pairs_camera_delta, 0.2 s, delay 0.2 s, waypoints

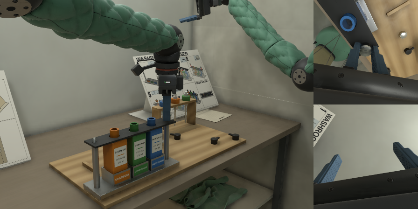R 100 -407 1333, -96 27 -2, -19 -73 -66, 110. L 28 29 912, 0 96 27, 1 -27 96, 24. Base. Camera 444, 0 -96 -28

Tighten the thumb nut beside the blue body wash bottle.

R: position x=+0 y=+0 z=+0 rotation rx=+0.4 ry=+0.0 rz=-0.4 | L: position x=+1 y=+0 z=+0 rotation rx=-0.2 ry=+48.5 rz=+13.4 grip=-24 | base forward=+0 left=+0 turn_left=+0.0
